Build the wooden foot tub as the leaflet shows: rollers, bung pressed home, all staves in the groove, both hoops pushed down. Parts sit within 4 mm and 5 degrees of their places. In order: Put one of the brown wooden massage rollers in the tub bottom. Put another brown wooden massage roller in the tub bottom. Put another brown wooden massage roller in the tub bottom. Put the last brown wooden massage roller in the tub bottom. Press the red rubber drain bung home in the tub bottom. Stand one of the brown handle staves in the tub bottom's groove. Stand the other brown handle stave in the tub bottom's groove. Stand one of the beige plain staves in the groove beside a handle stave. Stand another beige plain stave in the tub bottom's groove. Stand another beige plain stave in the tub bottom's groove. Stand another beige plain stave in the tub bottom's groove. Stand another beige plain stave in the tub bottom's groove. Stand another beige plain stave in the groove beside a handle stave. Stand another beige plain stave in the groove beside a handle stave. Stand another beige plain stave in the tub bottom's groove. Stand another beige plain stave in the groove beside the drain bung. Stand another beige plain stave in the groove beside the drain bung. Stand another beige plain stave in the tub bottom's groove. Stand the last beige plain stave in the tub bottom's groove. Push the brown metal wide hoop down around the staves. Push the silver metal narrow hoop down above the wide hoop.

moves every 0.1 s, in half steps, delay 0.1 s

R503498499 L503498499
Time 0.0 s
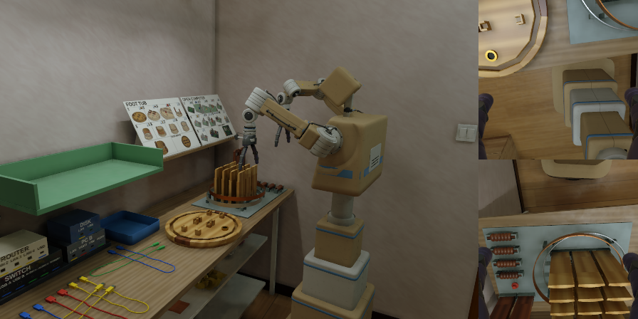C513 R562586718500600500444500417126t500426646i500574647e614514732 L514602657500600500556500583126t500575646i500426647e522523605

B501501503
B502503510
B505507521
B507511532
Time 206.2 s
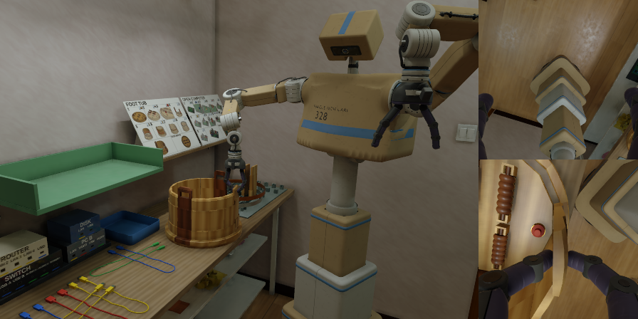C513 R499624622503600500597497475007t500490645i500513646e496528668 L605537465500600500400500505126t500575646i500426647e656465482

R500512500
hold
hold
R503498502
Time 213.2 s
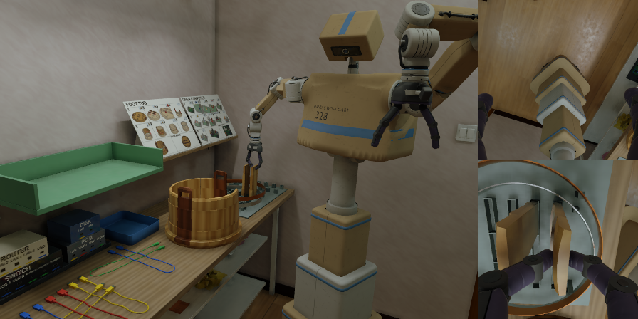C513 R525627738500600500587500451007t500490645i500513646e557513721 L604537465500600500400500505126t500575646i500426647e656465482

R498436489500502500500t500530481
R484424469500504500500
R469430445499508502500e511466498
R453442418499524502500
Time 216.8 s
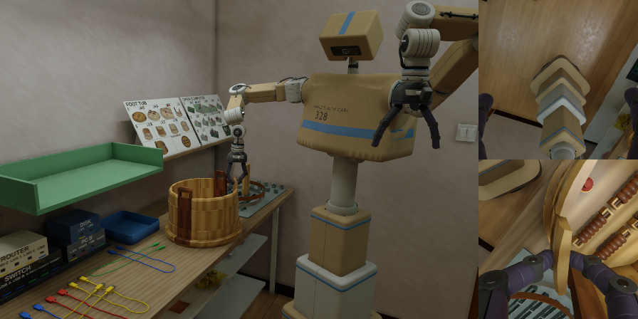C513 R500619639497600499402497479007t500490645i500513646e503522686 L604537465500600500400500505126t500575646i500426647e656465482

R506514499499498502500
R503518499
R503522499
R503522499
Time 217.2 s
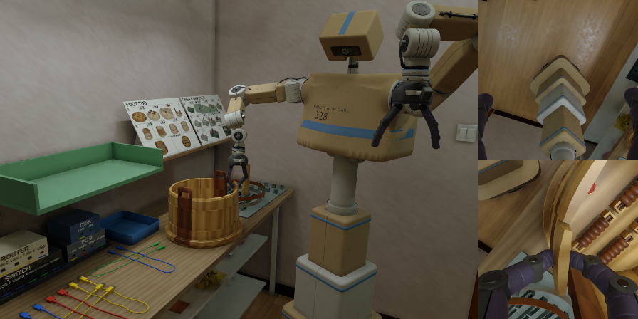C513 R500623639496600499403496478007t500490645i500513646e503524685 L605537465500600500400500505126t500575646i500426647e656465482

R503516499
R501508498
hold
hold
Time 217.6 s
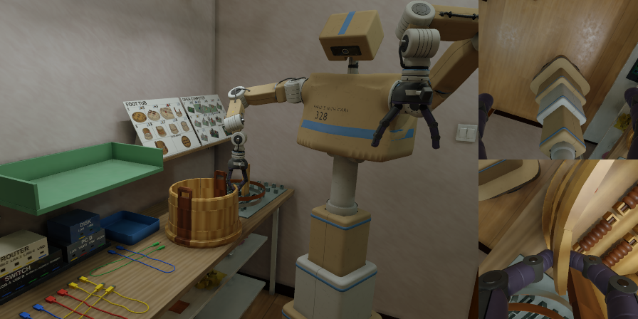C513 R500626639496600499403496478007t500490645i500513646e502525684 L604537465500600500400500505126t500575646i500426647e656465482

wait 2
Rt500523487i500464478
R503498499t500508497i500486495
Rt500499500i500501500
Rt500497500i500503500
Rt500496500i500504500
Rt500491500i500507500
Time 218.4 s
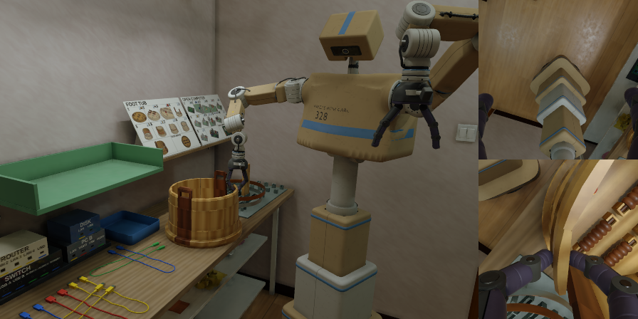C513 R500626639496600499403496478013t500487646i500516647e502526684 L605537465500600500400500505126t500575646i500426647e656465482

Ri500505500
hold
hold
hold
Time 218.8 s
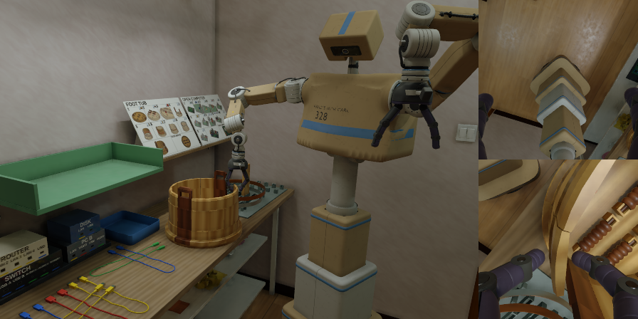C513 R500626639496600499403496478026t500478646i500521647e502526684 L604537465500600500400500505126t500575646i500426647e656465482

R503490502
R503462502
R505438508500496500500
R506442528500484500500
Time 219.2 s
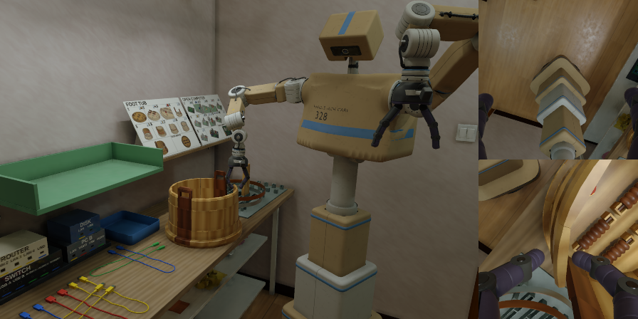C513 R500620639496600498403496477026t500478646i500521647e503523687 L604537465500600500400500505126t500575646i500426647e656465482

R509460553501466498500
R509472586501444498500
R512478615501424498500
R514482630501414498500
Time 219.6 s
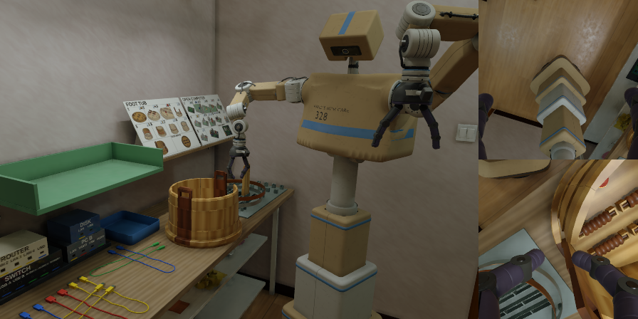C513 R501614652497600498414496450026t500478646i500521647e510519697 L604537465500600500400500505126t500575646i500426647e656465482

R515486633503412499500
R515488628503412499500e596478562
R517490632503410499500e592478545
R518494631503412499500e581476533
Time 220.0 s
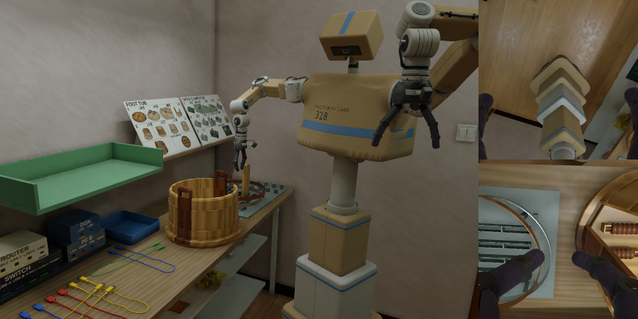C513 R505611683500600497467497406026t500478646i500521647e537511716 L605537465500600500400500505126t500575646i500426647e656465482

R521496634503412499500
R521496634502410501500
R522498633503410502500
R522500636503410502500
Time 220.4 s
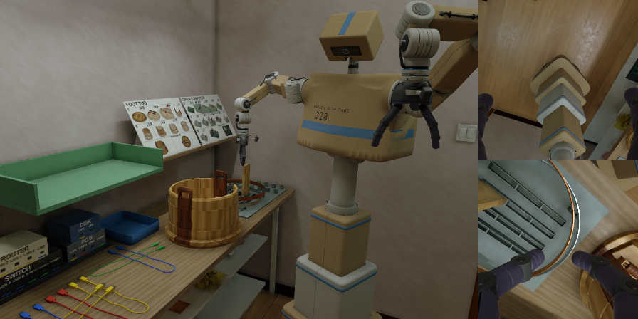C513 R508611707501600498522498402026t500478646i500521647e547507719 L604537465500600500400500505126t500575646i500426647e656465482

R525502632503412502500
R525504628503416502500
R524508618502422501500
R518524587502442501500e479522499
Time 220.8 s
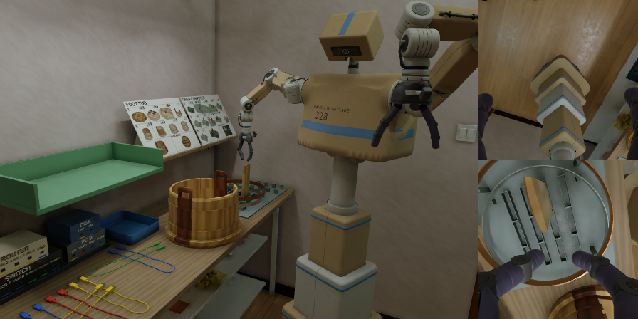C513 R513612735501600499574499433026t500478646i500521647e549502719 L604537465500600500400500505126t500575646i500426647e656465482

R511536550501466503500
R504528519503484502500
hold
R504498498502500501500
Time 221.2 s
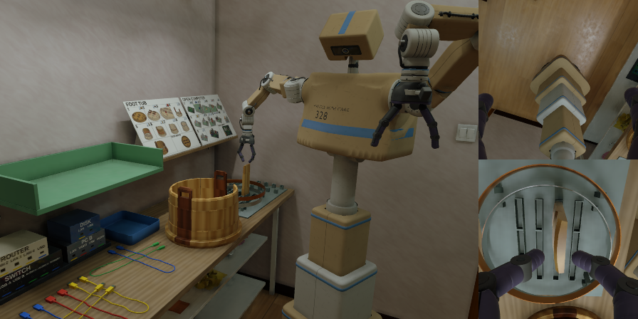C513 R514618745500600500587500451026t500478646i500521647e545507719 L604537466500600500400500505126t500575646i500426647e656465482

R504496498
hold
hold
hold
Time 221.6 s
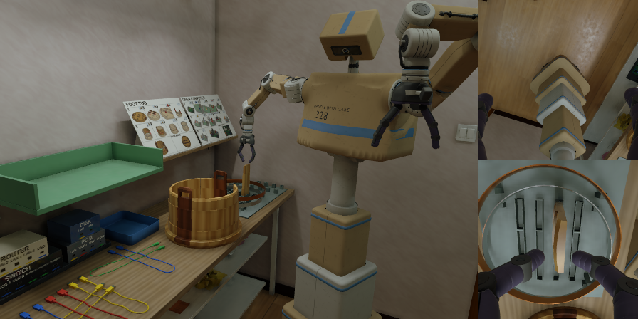C513 R514618744500600500587500451026t500478646i500521647e545507719 L604537465500600500400500505126t500575646i500426647e656465482

R504498498
hold
hold
hold
hold
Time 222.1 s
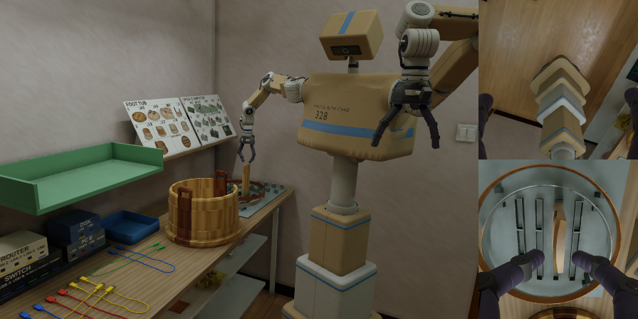C513 R514618744500600500587500451026t500478646i500521647e545507719 L604537465500600500400500505126t500575646i500426647e656465482

R504506498
R504514498
R503526499
R503534499
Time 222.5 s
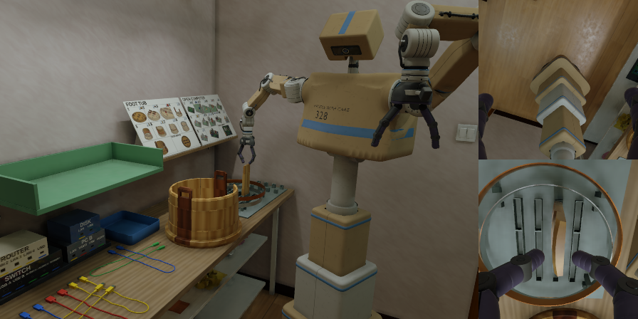C513 R515621744500600500587500451026t500478646i500521647e544509719 L604537465500600500400500505126t500575646i500426647e656465482

R503532499
R503522499
R503510499
R503502499
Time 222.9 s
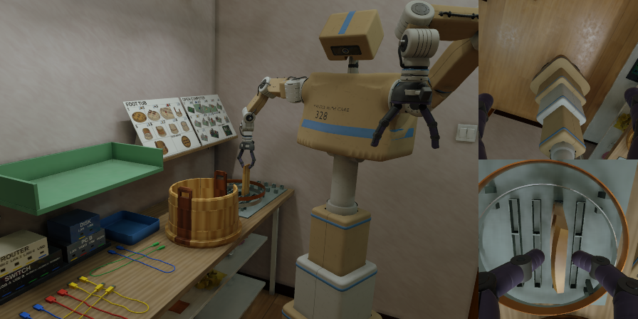C513 R514627744500600500587500451026t500478646i500521647e542514718 L604537465500600500400500505126t500575646i500426647e656465482

hold
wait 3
Rt500504501i500495500
hold
Rt500505500i500494500
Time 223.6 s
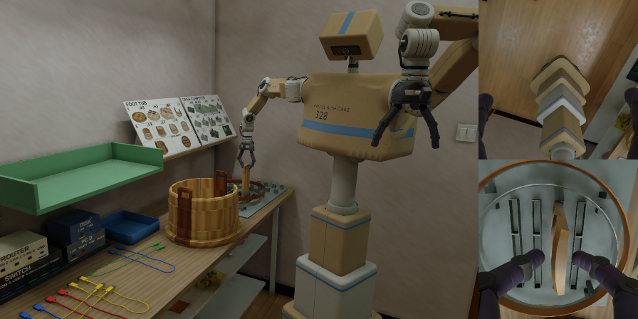C513 R514627744500600500587500451022t500480646i500519647e542514718 L604537465500600500400500505126t500575646i500426647e656465482

Rt500506500i500494500
Rt500506500i500494500
Rt500505500i500494500
Rt500506497i500491496
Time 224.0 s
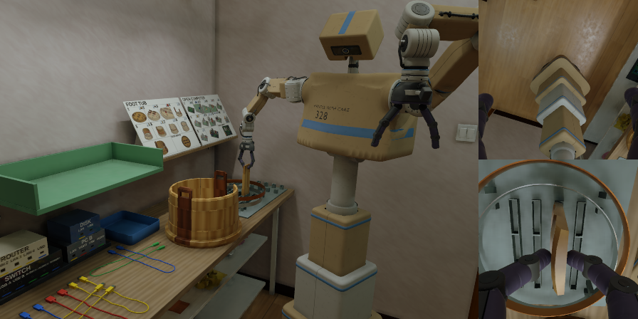C513 R514627744500600500587500451011t500486647i500514648e542514718 L604537465500600500400500505126t500575646i500426647e656465482

Rt500518490i500473485
Rt500529482i500459471
Rt500531480i500457467
R504478498t500531481i500457468
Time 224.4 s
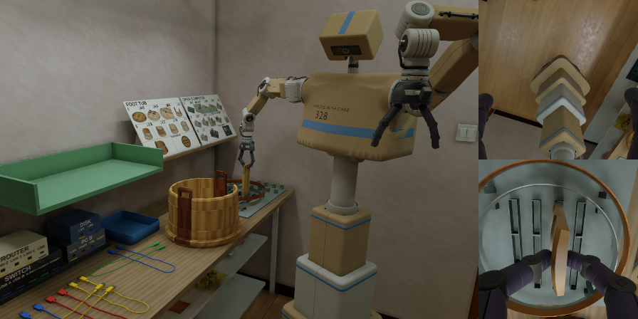C513 R514627744500600500587500451007t500488645i500512646e542514718 L604537465500600500400500505126t500575646i500426647e656465482

R502448494
R495426475500502500500
R482418446
R473426412500514500500
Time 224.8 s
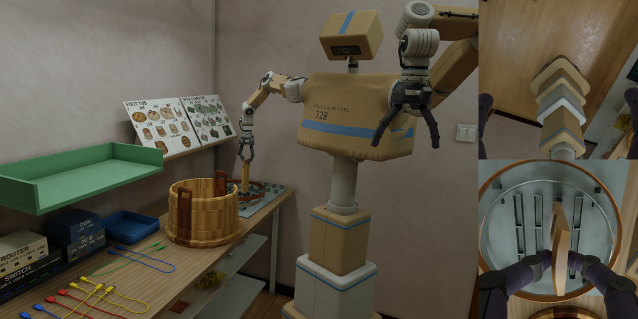C513 R513617740500600500587500450007t500488645i500512646e545506719 L604537465500600500400500505126t500575646i500426647e656465482

R472442387498538499500e519476500
R476458371498560499500e511500502
R480476368497576501500
R485488372497586501500
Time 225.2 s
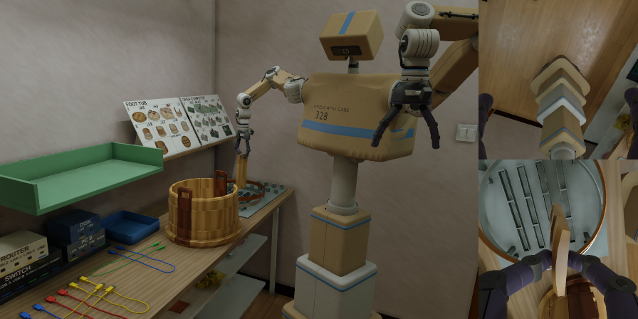C513 R507606714500600501562501422007t500488645i500512646e549501719 L604537465500600500400500505126t500575646i500426647e656465482

R491494378496592500500
R496498388497590498500
R499500397497588498500
R500502403497590501500
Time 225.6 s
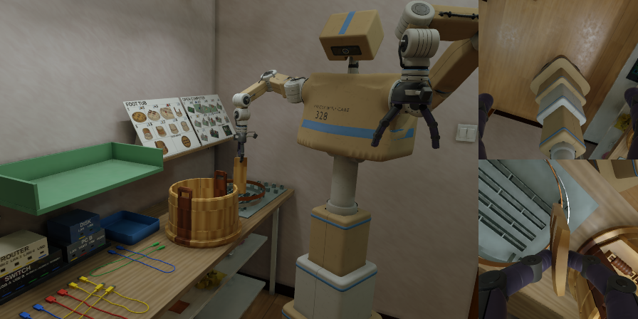C513 R505606693500600500510500401007t500488645i500512646e543504718 L604537465500600500400500505126t500575646i500426647e656465482

R502502408497590501500
R504504412497590501500
R504506412497590501500
R497516420497578501500
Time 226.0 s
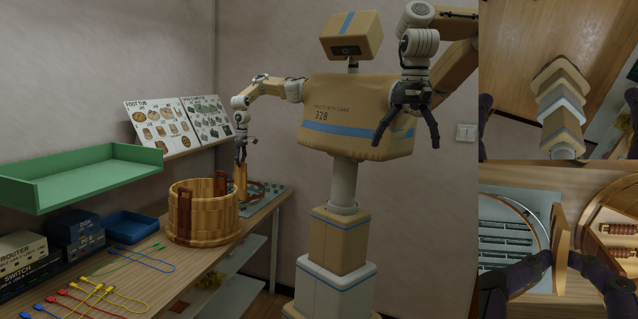C513 R505607673499600499448499414007t500488645i500512646e532509714 L604537465500600500400500505126t500575646i500426647e656465482

R484534428497558501500
R470544440497536501500
R458546451
R462532466499504502500
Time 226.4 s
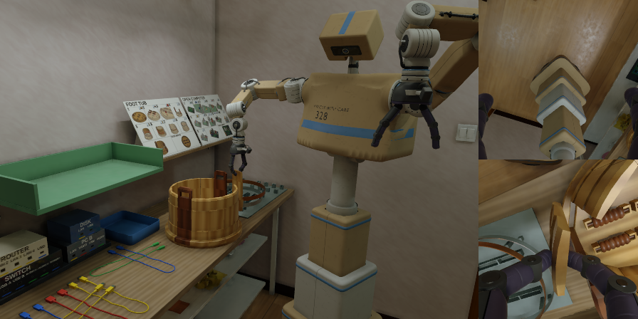C513 R498616658498600498421498439007t500488645i500512646e515518702 L604537465500600500400500505126t500575646i500426647e656465482

R481512485
R498500496
R503496502
hold
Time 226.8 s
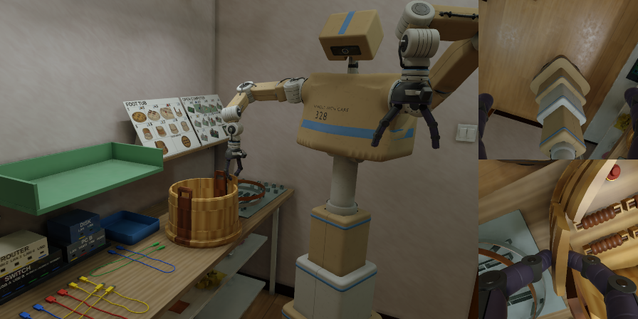C513 R496618656498600498421497439007t500488645i500512646e513519700 L605537465500600500400500505126t500575646i500426647e656465482

hold
hold
R502496501
hold
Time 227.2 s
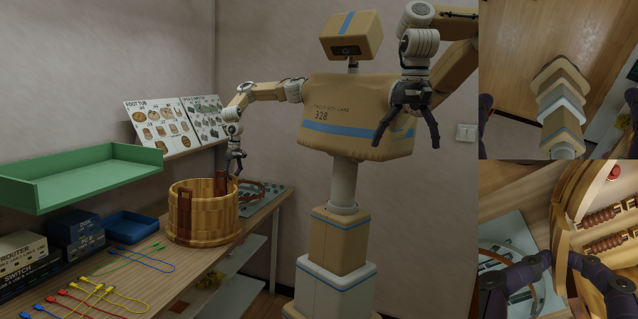C513 R495618656498600498421497439007t500488645i500512646e513519700 L604537465500600500400500505126t500575646i500426647e656465482

R502496501
hold
hold
R502500501498498503500
R501504503496496507500
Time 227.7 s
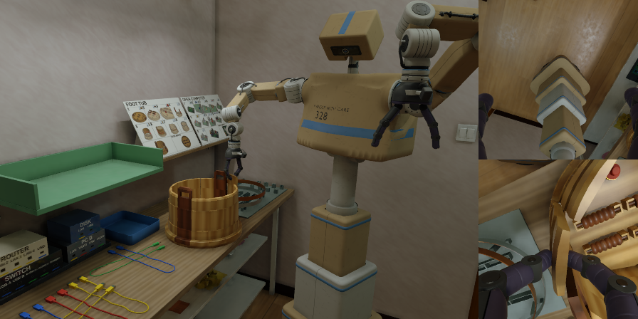C513 R495618656498600498421497439007t500488645i500512646e513519700 L604537465500600500400500505126t500575646i500426647e656465482

R500504500
R498502499498500503500
R499502497
R500506500
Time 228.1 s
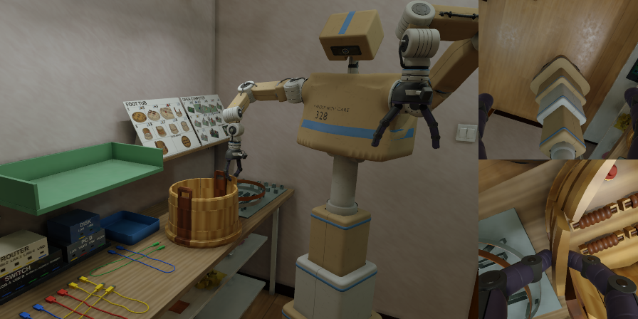C513 R495619656495600496422493438007t500488645i500512646e514519701 L605537465500600500400500505126t500575646i500426647e656465482

R501516498
R501522498501500498500
R498522496502500497500
R494518494502500497500
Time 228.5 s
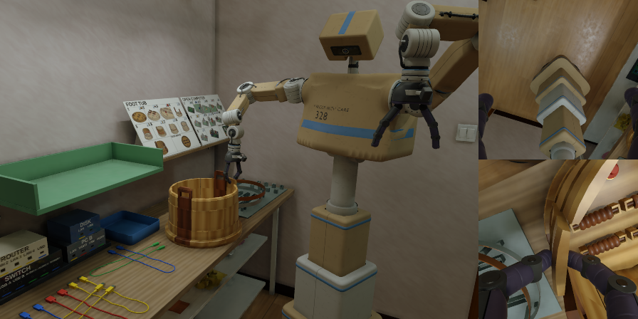C513 R494624655495600496422494438007t500488645i500512646e512521698 L604537465500600500400500505126t500575646i500426647e656465482

R494512494502500497500
R496504495502500497500
R499500497
hold
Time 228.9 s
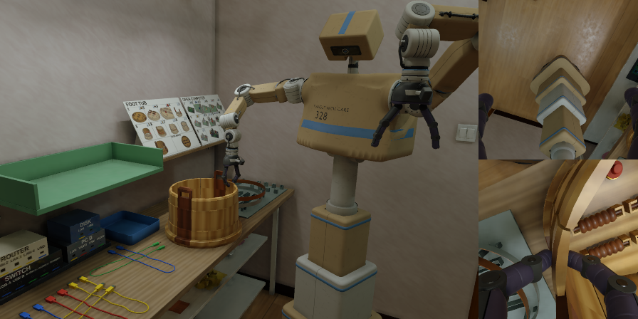C513 R493626654498600498421497438007t500488645i500512646e510523696 L604537465500600500400500505126t500575646i500426647e656465482

hold
hold
R502498501t500516492i500475487 L486508510496498502500t500488500i500512500
Rt500501500i500499500 L468520520492498505500
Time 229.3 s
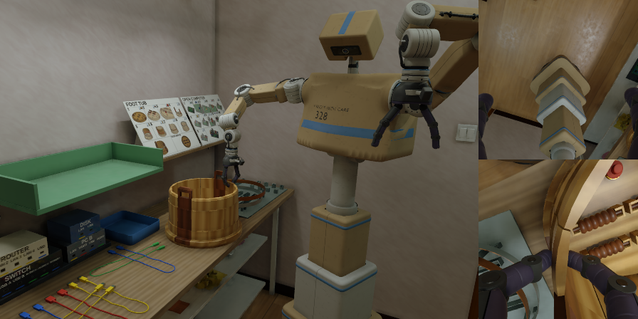C513 R493626654498600498421497438007t500488645i500512646e510523696 L603537466499600499400499505125t500571647i500429647e656465482

Rt500498500i500502500 L456528524491496506500t500490499i500511499
R502490501t500496500i500503500 L451532525493494507500t500493499i500510499
R503464499t500490500i500510500 L444538528493494507500t500494500i500512500
R502438497500496500500t500476500i500524499 L439544532493492507500t500494500i500512500
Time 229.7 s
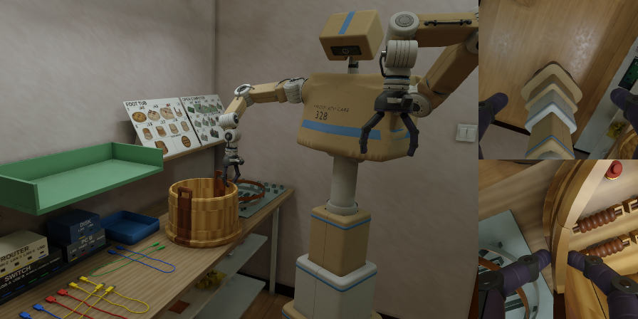C513 R493625654498600498421497438014t500484645i500515647e510523696 L594543470496600494400496502099t500559646i500443646e652467480

R502440482502480501500i500522500 L437548528498490506500t500494500i500513500
R499458461502462501500t500487500i500514500e477494473 L437552524504486505500t500493500i500512500
R496472436504440500500 L438554519509484504500t500492500i500505500
R494478417503422502500 L438556515512484503500t500492500i500505500
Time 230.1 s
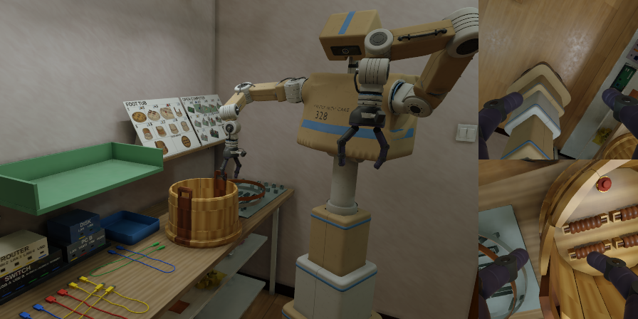C513 R492615647498600498440497420059t500462646i500537647e507520693 L578555477494600494401494492074t500549646i500459646e636471479

R494482409503414502500 L440560512516482501500t500492500e435550487
R494482409502414504500 L443560511518480502500t500492500
R497480408501414506500e460500417 L445562512519480503500t500494500i500514498
R497480408501414506500e463488412 L445560512521480504500t500497500i500501500
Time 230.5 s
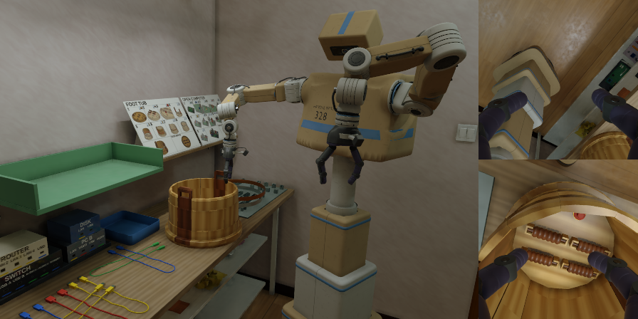C513 R490611628496600498498498400059t500462646i500538647e498522677 L565569479494600506403496478059t500540646i500464646e622481477

R494482409500414504500e470486414 L446560510520480506500
R493482407500412504500e476488416 L443562511518480505500
R494482409498414503500e482492420 L443562511518482505500
R494482409498414503500e487488420 L443562511519482507500
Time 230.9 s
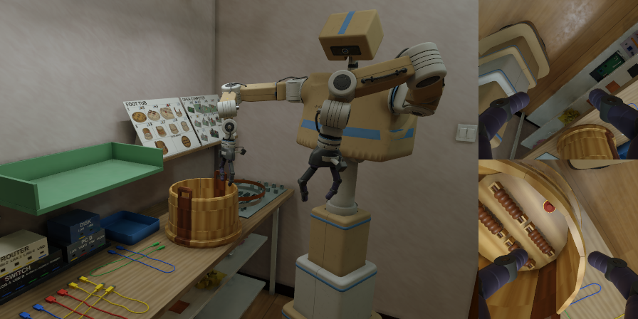C513 R488608608495600495558499418059t500462646i500538647e493519661 L552582482491598519407499464060t500539646i500463646e612493477

R495484411498414503500 L446560510516480508500
R493484410498414503500 L449558513516480508500
R493484410496414502500 L453552510516484508500
R493484410493414503500 L459546509513486509500
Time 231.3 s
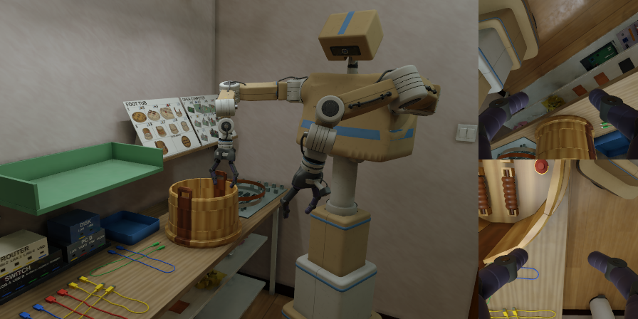C513 R486605589498600492595499468059t500462646i500538647e492516644 L541595485484594530412500452060t500539646i500462646e604506480

R495484411493414503500 L466538509510488506500
R493484410494414501500 L474530507507490507500
R494486413496416502500 L486516503504494505500
R494486417496420502500 L499504502
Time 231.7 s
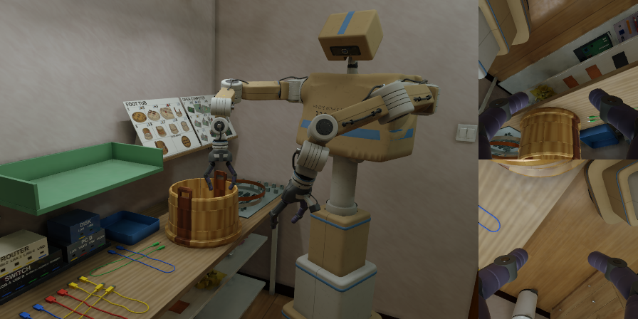C513 R484603572504599489598499522059t500462646i500538647e494515631 L534601486479591534416500446060t500539646i500462646e600513482

R497488434497436501500
R499490454497456501500
R500492478497478501500
R500494496497492501500
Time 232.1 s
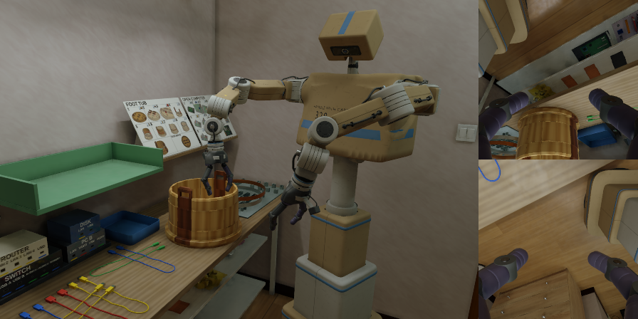C513 R483601559509599490580499560059t500462646i500538647e501513612 L534602486478591534416500446060t500539646i500462646e600514482

hold
R503498507
hold
hold
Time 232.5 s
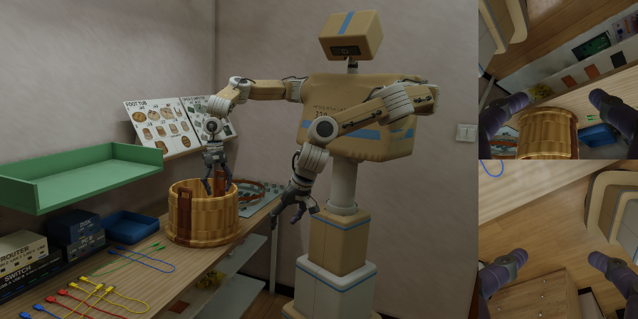C513 R483601559509599489580500560059t500462646i500538647e501513613 L534601486478591534416500446060t500539646i500462646e600514482

hold
R506498506 L504498505
R506498509 L505496508
hold
L505496503
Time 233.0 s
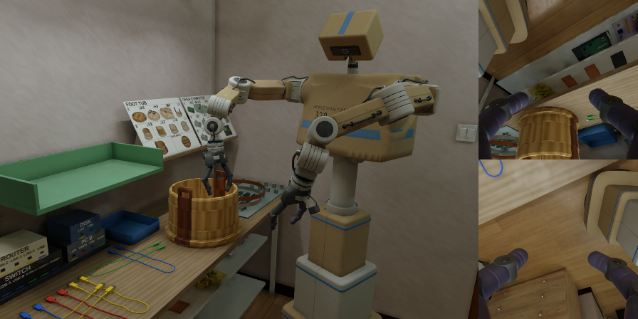C513 R483602559508599489580500560059t500462646i500538647e501513614 L534601486478591534416500446060t500539646i500462646e601514482

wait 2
B500500499
B500498494
B501495486
B501491478
